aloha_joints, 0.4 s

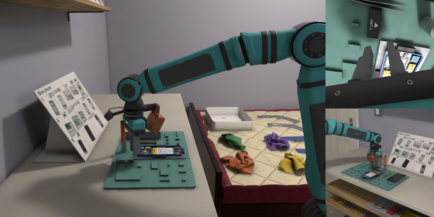R joints 7 8 102 0 70 144, 717 -83 850, 0 0 -100, 48 -88 0, 25. Base. Camera 538 821 1274, 8 -95 -29, -100 -8 -1
[0.126, 0.139, 1.782, -0.001, 1.215, 2.515, 0.23, 0.000, 0.000, 0.000]

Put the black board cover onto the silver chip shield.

[0.093, 0.183, 1.731, -0.002, 1.218, 2.918, 0.23, 0.000, 0.000, 0.000]
